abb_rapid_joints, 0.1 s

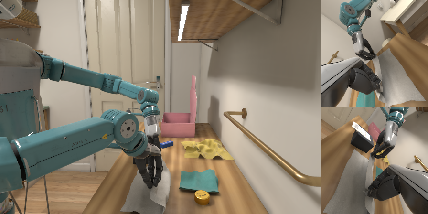R joints 65 24 -64 84 59 -56 -13, 577 -47 66, 12 -3 -99, 47 88 3, 0, tips 14 37 125, 21 49 125, 4 47 126. L joints 80 35 -84 83 92 -46 -40, 573 97 83, 15 -1 -99, -22 98 -4, 0, tips 12 -40 124, 21 -46 124, 3 -50 126. Torso joints 261. Base. Camera 637 -543 378, -7 98 -19, 100 7 0
T_ROB_R: MoveAbsJ [65.2,24.2,-64.3,83.9,59.1,-56.2,-13.2], vmax, fine, tool0;
T_ROB_R: g_MoveTo 0.0;
T_ROB_R: Set_thumb [14.1,37.4,125.1];
T_ROB_R: Set_index [20.5,49.4,125.3];
T_ROB_R: Set_middle [4.1,47.0,125.6];
T_ROB_L: MoveAbsJ [80.2,34.8,-83.6,82.6,91.8,-46.1,-39.9], vmax, fine, tool0;
T_ROB_L: g_MoveTo 0.0;
T_ROB_L: Set_thumb [11.8,-40.3,123.8];
T_ROB_L: Set_index [20.8,-46.0,124.2];
T_ROB_L: Set_middle [3.5,-50.1,125.9];
Set_torso [260.5];
Set_base [0.0,0.0,0.0];

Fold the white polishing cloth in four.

T_ROB_R: MoveAbsJ [64.0,24.5,-64.4,84.7,59.0,-55.9,-12.3], vmax, fine, tool0;
T_ROB_R: Set_thumb [15.7,49.3,121.5];
T_ROB_R: Set_index [19.7,40.2,122.3];
T_ROB_R: Set_middle [4.0,43.4,124.0];
T_ROB_L: MoveAbsJ [78.9,35.5,-83.8,83.7,91.9,-45.9,-40.1], vmax, fine, tool0;
T_ROB_L: g_MoveTo 0.6;
T_ROB_L: Set_thumb [16.9,-58.3,116.8];
T_ROB_L: Set_index [19.2,-34.9,119.2];
T_ROB_L: Set_middle [4.5,-43.2,121.9];
Set_base [-0.1,0.0,0.0];
